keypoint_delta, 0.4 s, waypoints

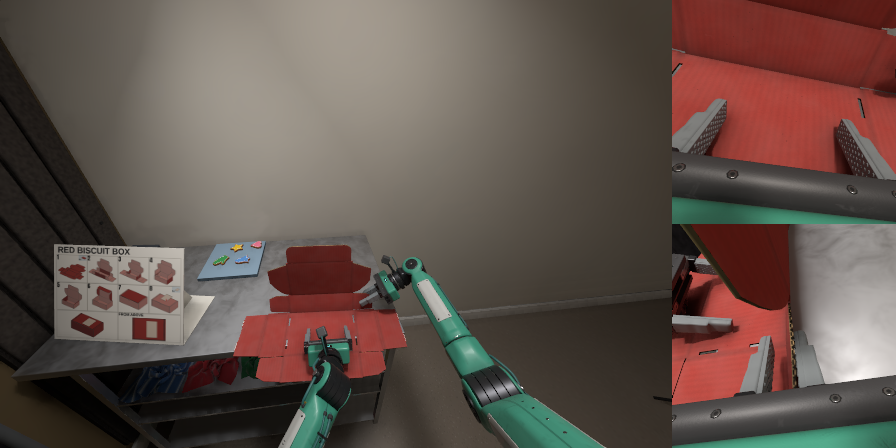R 92 640 536, -85 49 -19, -14 13 98, 20. L -28 669 433, -8 42 90, 100 0 9, 108. Base. Camera 1545, 0 52 85, 100 0 0

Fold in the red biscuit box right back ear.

R537482512500495493500501504 L498514502499513495499511494 B500500500
